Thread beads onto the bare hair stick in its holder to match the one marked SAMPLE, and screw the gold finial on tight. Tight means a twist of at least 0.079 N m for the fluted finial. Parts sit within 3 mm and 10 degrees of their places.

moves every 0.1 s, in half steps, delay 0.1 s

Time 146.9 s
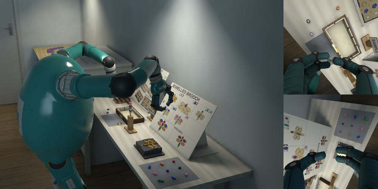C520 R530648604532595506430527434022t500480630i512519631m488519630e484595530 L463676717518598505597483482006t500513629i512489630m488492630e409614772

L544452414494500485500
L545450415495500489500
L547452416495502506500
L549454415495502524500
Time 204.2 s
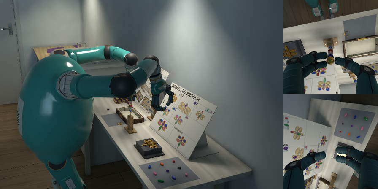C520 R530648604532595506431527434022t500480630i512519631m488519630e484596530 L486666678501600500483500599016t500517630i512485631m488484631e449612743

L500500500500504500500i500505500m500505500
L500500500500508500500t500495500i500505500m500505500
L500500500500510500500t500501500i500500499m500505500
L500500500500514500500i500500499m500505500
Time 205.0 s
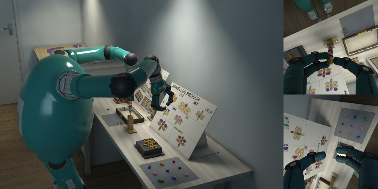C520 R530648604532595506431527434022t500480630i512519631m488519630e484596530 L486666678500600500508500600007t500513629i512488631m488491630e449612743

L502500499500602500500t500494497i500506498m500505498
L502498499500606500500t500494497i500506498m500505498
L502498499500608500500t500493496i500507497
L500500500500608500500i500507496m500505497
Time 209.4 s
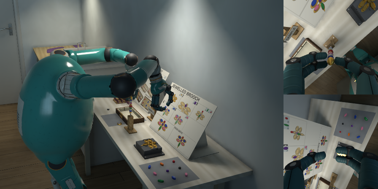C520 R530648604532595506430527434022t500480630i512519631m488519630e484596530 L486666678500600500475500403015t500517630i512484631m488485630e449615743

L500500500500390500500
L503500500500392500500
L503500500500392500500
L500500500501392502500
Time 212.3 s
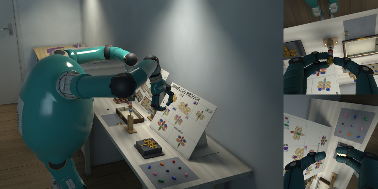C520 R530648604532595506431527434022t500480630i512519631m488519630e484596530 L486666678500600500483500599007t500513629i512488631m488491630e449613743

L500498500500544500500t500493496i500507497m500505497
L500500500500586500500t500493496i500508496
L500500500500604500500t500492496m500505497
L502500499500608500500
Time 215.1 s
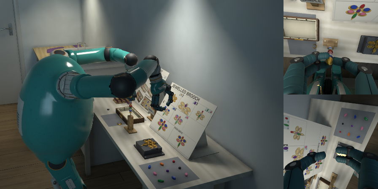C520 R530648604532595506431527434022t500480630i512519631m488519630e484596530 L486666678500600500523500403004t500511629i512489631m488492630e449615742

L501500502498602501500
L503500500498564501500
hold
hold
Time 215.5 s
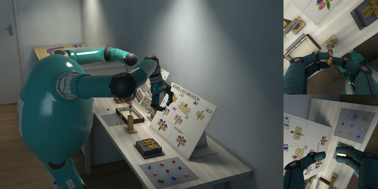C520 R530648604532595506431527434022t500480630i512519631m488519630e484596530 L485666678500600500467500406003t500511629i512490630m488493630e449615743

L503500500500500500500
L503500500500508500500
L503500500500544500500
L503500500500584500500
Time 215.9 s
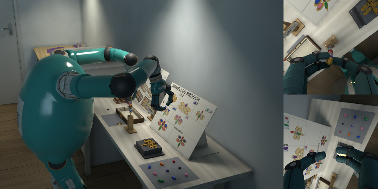C520 R530648604532595506431527434022t500480630i512519631m488519630e484596530 L485666678500600500459500409004t500512629i512490630m488493630e449615743

L504500502499604498500
L502500503499608498500
L501500502500608500500
L503500500500602500500
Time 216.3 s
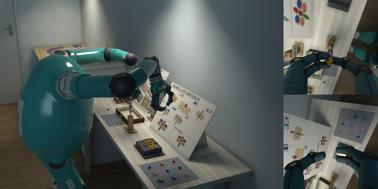C520 R530648604532595506431527434022t500480630i512519631m488519630e484596530 L485666678500600500412500453003t500512630i512490630m488493630e449616743

L503500500500564500500
L503500500500524500500
hold
hold
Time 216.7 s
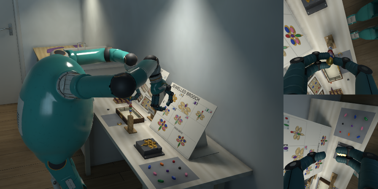C520 R530648604532595506431527434022t500480630i512519631m488519630e484596530 L485666678500600500400500501003t500512630i512490630m488493630e449616743

L503500500500532500500
L503500500500566500500
L504500502500580500500
L503500500499580498500
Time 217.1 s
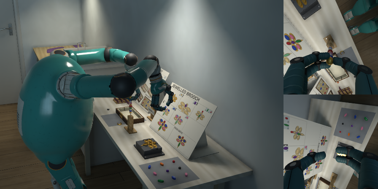C520 R530648604532595506431527434022t500480630i512519631m488519630e484596530 L485666678500600500403500525003t500512630i512490630m488493630e449616743

L503498500499580498500
L503500500500576500500t500489493m500505497
L503500500500548500500
hold
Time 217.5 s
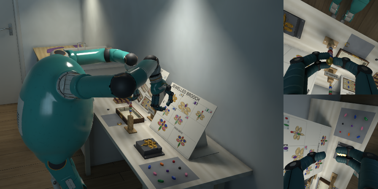C520 R530648604532595506431527434022t500480630i512519631m488519630e484596530 L485666678500600500433500574003t500512630i512490630m488493630e449616743

hold
hold
L503500500502494499500t500494497i500505498m500503499
L503500500502482499500t500500501i500501500m500501500
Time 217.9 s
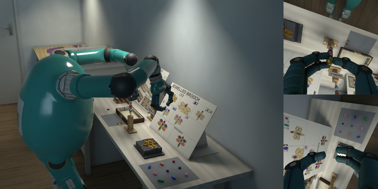C520 R530648604532595506431527434022t500480630i512519631m488519630e484596530 L485666678500600500439500579003t500512630i512490630m488493630e449616743

L502500499500450500500t500502500i500499500m500499500
L500500500500416500500t500503500i500497500m500497500
L500500500500402500500t500503499i500496499m500496499
L500500500500400500500t500504499i500495499m500493499
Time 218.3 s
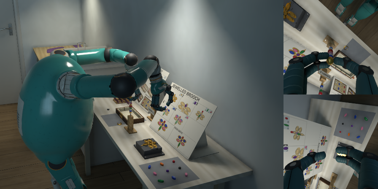C520 R530648604532595506430527434022t500480630i512519631m488519630e484596530 L486666678500600500410500544009t500515630i512487631m488491630e449616743

L499500498500400500500i500496500m500494500
L499500498500400500500t500501500i500499501
L500500497500400500500m500498501
L502500499500398500500t500499500
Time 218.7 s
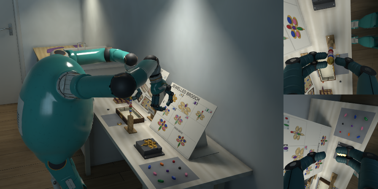C520 R530648604532595506431527434022t500480630i512519631m488519630e484596530 L486666678500600500408500462016t500518630i512484631m488485630e449616743

L500500500500400500500
L500500500500400500500
L500498500500400500500
L502500499498400501500
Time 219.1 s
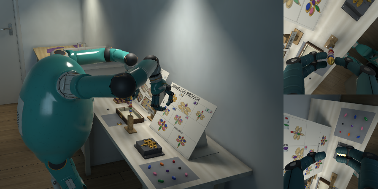C520 R530648604532595506431527434022t500480630i512519631m488519630e484596530 L486666678500600500459500409016t500517629i512484631m488484631e449615743

L502500499500400500500
L501500502501398502500
L501500502501398502500
L500500500500400500500
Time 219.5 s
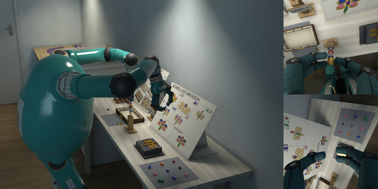C520 R530648604532595506431527434022t500480630i512519631m488519630e484596530 L486666678500600500533500406016t500517629i512484631m488484631e449615742

L500500500500400500500
L501500502500400500500
L501500502500400500500
L500500500500400500500
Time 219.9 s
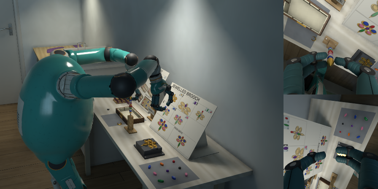C520 R530648604532595506431527434022t500480630i512519631m488519630e484596530 L486666678500600500589500454016t500517629i512484631m488484631e449615743

L500500500501398502500
L500500500501400502500
L500500500500400500500
L500500500500406500500e497490502
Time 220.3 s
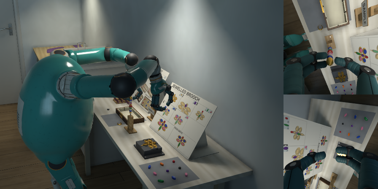C520 R530648604532595506431527434022t500480630i512519631m488519630e484596530 L486666678500600500596500527016t500517629i512484631m488484631e449615743

L498500501500442500500
L500500500500480500500
hold
hold
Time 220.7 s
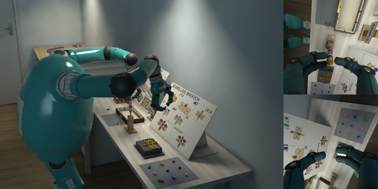C520 R530648604532595506430527434022t500480630i512519631m488519630e484596530 L486666678500600500586500551016t500517629i512484631m488484631e449613743

L500500500500500500500t500496500i500505499m500504500
Lt500495500m500505500
Li500505500m500505500
Lt500496500i500505500m500505500
Lt500499499i500501499m500501499
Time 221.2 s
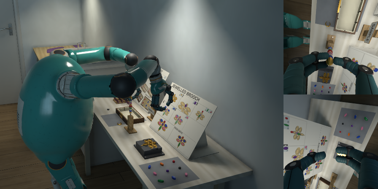C520 R530648604532595506431527434022t500480630i512519631m488519630e484596530 L486666678500600500586500551008t500513630i512488631m488488631e449613743

Lt500495496i500504497m500504497
Lt500491493i500507495m500507495
Lt500490493i500508495m500508495
L500498500500508500500i500508496m500509496
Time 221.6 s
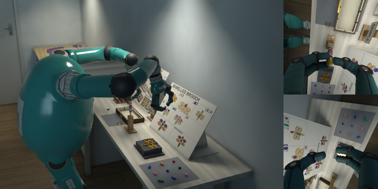C520 R530648604532595506431527434022t500480630i512519631m488519630e484596530 L486666678500600500586500551005t500512628i512490630m488489630e449614743

L500498500500544500500t500491495
L502498499500584500500
L502500499500604500500t500490495
L500500500499608498500
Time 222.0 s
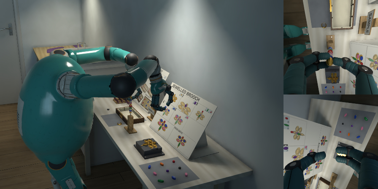C520 R530648604532595506431527434022t500480630i512519631m488519630e484596530 L486666678500600500598500521004t500512628i512490630m488490630e449614743

L500500500499610498500
L500500500500602500500
L500500500500564500500
hold
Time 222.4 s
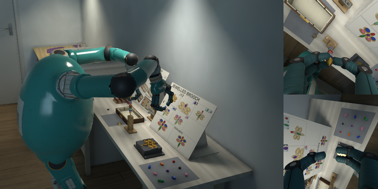C520 R530648604532595506431527434022t500480630i512519631m488519630e484596530 L486666678500600500580500440004t500511629i512491629m488491630e449614742

L500500500500504500500t500492495i500507497
Lt500491495
Lt500490494i500508497m500509496
Li500508496
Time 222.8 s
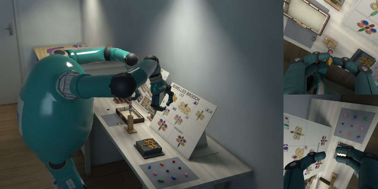C520 R530648604532595506431527434022t500480630i512519631m488519630e484596530 L486666678500600500577500437004t500511629i512491629m488490630e449614742

hold
Lm500509495
hold
hold
L500500500500546500500
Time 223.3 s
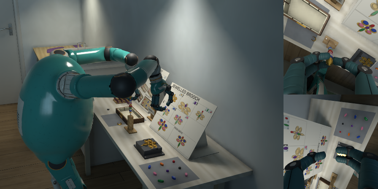C520 R530648604532595506431527434022t500480630i512519631m488519630e484596530 L486666678500600500578500437004t500511629i512491630m488490630e449614742

L500500500500590500500
L500500500499606498500
L501500502499608498500
L501500502500608500500
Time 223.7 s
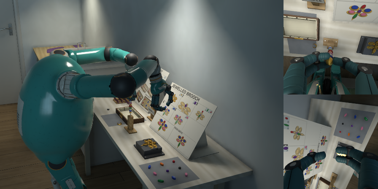C520 R530648604532595506431527434022t500480630i512519631m488519630e484596530 L486666677500600500525500403003t500511629i512491630m488492630e449615743

L502500503500602500500
L504500502500564500500
L504500502500524500500t500490493i500511495m500503497
hold
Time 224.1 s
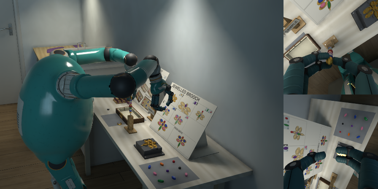C520 R530648604532595506431527434022t500480630i512519631m488519630e484596530 L485666677500600500468501405002t500511629i512489630m488496629e449615742

hold
L504500502498544501500
L505500504498588501500m500501499
L505500504500606500500
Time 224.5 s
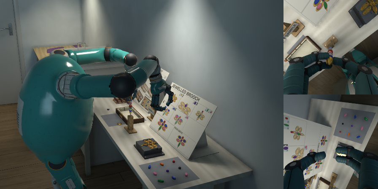C520 R530648604532595506431528434022t500480630i512519631m488519630e484596530 L485666677500600500455500411002t500511629i512489630m488497628e449615743

L505500504500608500500i500513494m500498501
L505498504500608500500
L504500502500602500500
L506500501500564500500i500514492m500495502
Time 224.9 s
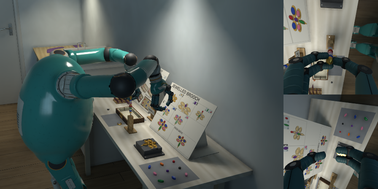C520 R530648604532595506431527434022t500480630i512519631m488519630e484596530 L485666678501600500402501479001t500511629i512488631m488500627e449616743

L506500501501524502500
hold
hold
L504500499500494500500t500492495i500511494m500496502
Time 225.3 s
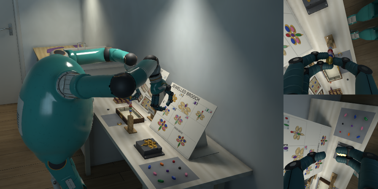C520 R530648604532595506431527434022t500480630i512519631m488519630e484596530 L485666678500600500400500499001t500511629i512488631m488499627e449615743

L504500499498484501500t500497498i500504498m500499500
L504500499498460501500t500501500i500499500
L504500499501436502500t500502500i500498500m500497500
L503500500501426502500t500503500i500497500m500496501
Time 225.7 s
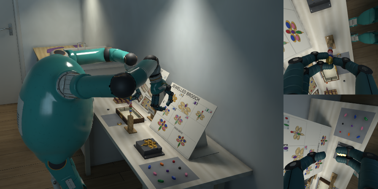C520 R530648604532595506431527434022t500480630i512519631m488519630e484596530 L485666678500600499401500485002t500512629i512487631m488499627e449616743

L503500498500424500500t500504500i500496500m500494501
L503500498500422500500t500505500i500496499m500487502
L502500499500428500500i500499500m500485503
L500500500500456500500t500501500i500501500m500485503
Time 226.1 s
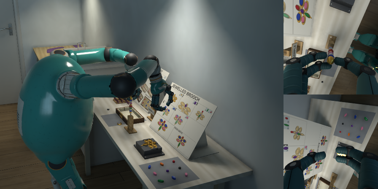C520 R530648604532595506431527434022t500480630i512519631m488519630e484596530 L486666678500600500425500434012t500517629i512483631m488493627e449615743

L500500500t500499500m500495502
L500500500501498502500m500501501
hold
L500500500500500500500
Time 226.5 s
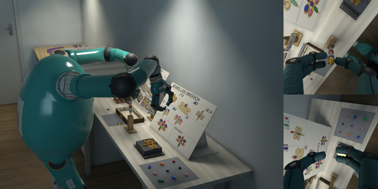C520 R530648604532595506431527434022t500480630i512519631m488519630e484596530 L486666678500600500439500421017t500517629i512484631m488483631e449615742

Lt500496501i500504500m500504500
Li500505500m500505500
Lt500496500i500505500m500505500
Lt500502500i500505500m500505500
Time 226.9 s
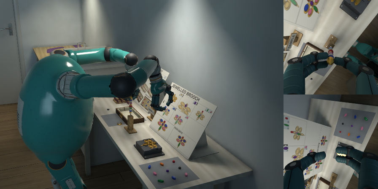C520 R530648604532595506431527434022t500480630i512519631m488519630e484596530 L486666678500600500439500421011t500515630i512487631m488487631e449615743

Li500505500m500505500
Li500500499m500505500
Lm500505500
Lt500496498i500502499m500501499
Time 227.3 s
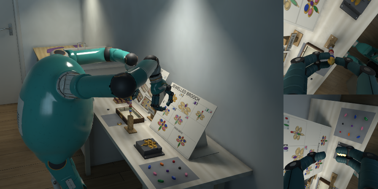C520 R530648604532595506431527434022t500480630i512519631m488519630e484596530 L486666678500600500439500421009t500517630i512490630m488493631e449615743

Lt500491496i500507498m500503497
Lm500503497
L500500500500508500500t500493496i500506497m500505497
L500500500500546500500t500493496i500507496m500505497
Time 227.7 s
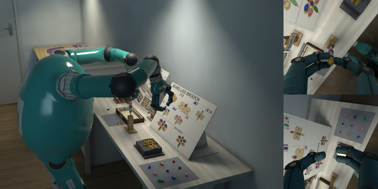C520 R530648604532595506431527434022t500480630i512519631m488519630e484596530 L486666678500600500439500421005t500514629i512491631m488493630e449615743

L500500500500586500500t500492496i500508496m500506497
L500498500499604498500
L501498502499608498500
L501500502500608500500
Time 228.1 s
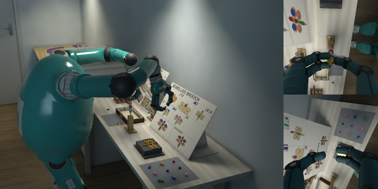C520 R530648604532595506431527434022t500480630i512519631m488519630e484596530 L486666678500600500404500472004t500514629i512491631m488496630e449616743

L501500502500600500500t500491495i500509495m500502498
L500500500500564500500m500499500
Li500512494
L500500500501504502500i500513493
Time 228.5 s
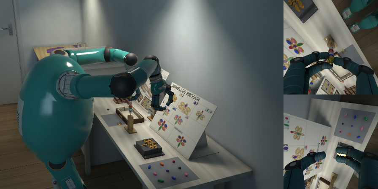C520 R530648604532595506431527434022t500480630i512519631m488519630e484596530 L486666678501600500405501530003t500514629i512489631m488498628e449616743

Lt500491494i500514492m500500501
Lt500490494i500515492m500501500
L499502498500508500500t500489493i500515491
L500502500500546500500t500488493i500516491m500501500
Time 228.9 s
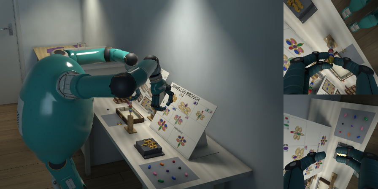C520 R530648604532595506430527434022t500480630i512519631m488519630e484596530 L486666678500600500405500530003t500514629i512489631m488498629e449616743

L501500502500578500500t500490494i500515492m500500501
L501500502500558500500t500489494
L500502500501522502500t500489493i500516490
hold
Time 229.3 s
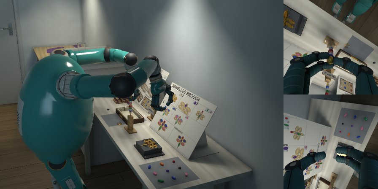C520 R530648604532595506431527434022t500480630i512519631m488519630e484596530 L486666678500600499424501565001t500513629i512489631m488500629e449616743

Li500516491
Lt500492495i500512494
Lt500497498i500504498m500499500
Lt500501500i500499500
Lt500502500i500498500m500497500
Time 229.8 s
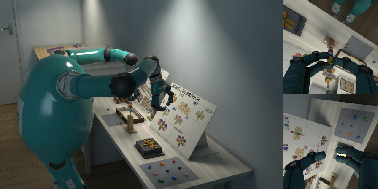C520 R530648604532595506431527434022t500480630i512519631m488519630e484596530 L486666678500600500424500565002t500513629i512489631m488500629e449616743

L500500500t500503500i500497500m500496500
L500500500t500504500i500497500m500494501
Lt500511500i500489499m500483501
Lt500509501i500488499m500475502
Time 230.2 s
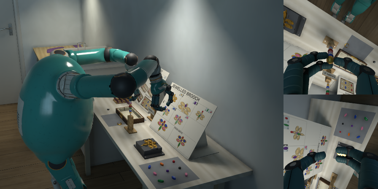C520 R530648604532595506431527434022t500480630i512519631m488519630e484596530 L486666678500600500424500565008t500516629i512485631m488497628e449616743

Lt500505500i500493499
Lt500501500i500498500m500491501
Li500501500m500500501
hold
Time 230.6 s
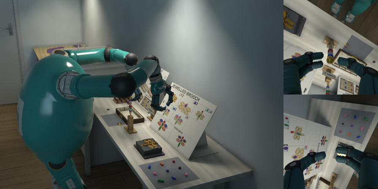C520 R530648604532595506431527434022t500480630i512519631m488519630e484596530 L486666678500600500424500565032t500524629i512476630m488475630e449616743

Lm500502500
L500498500
L500494500
L500478500
L500458503
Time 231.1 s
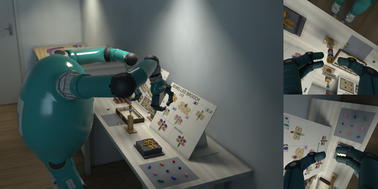C520 R530648604532595506431527434022t500480630i512519631m488519630e484596530 L486665678500600500424500565031t500524630i512477630m488477631e449616743

L492442513499494496500
L486436528497488490500
L476450545497482482500
L470472557498478477500
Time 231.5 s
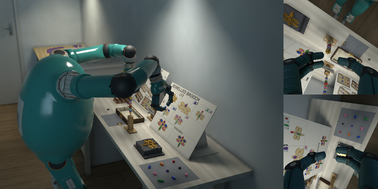C520 R530648603532595506431527434022t500480630i512519631m488519630e484596530 L484654681504600499421504561031t500524630i512477630m488477630e446609746

L468486561498476474500
L466490559497474475500
L468492561496470478500
L469494562497468482500
